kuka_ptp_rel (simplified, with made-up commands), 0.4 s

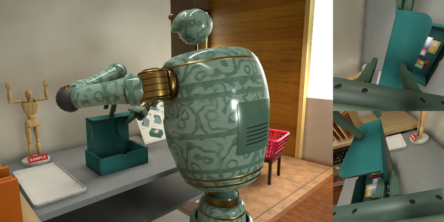R joints 111 10 -134 73 17 38 58, 573 78 900, 1 87 -49, 100 0 1, 7. L joints 88 42 -67 116 99 -117 16, 551 173 982, 48 -1 -88, -88 0 -48, 52. Torso joints 252. Base. Camera -623 766 1209, 77 -62 -18, -63 -78 -2

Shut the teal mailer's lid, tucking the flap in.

R: PTP_REL {A1 -0.81, A2 2.90, A3 3.00, A4 4.49, A5 -2.94, A6 -3.84, A7 1.97}
R: GRIP(87.5)
L: PTP_REL {A1 -0.23, A2 0.04, A3 -0.01, A4 -0.03, A5 -0.25, A6 0.18, A7 -0.16}
L: GRIP(52.5)
SET_torso({t1 1.1})
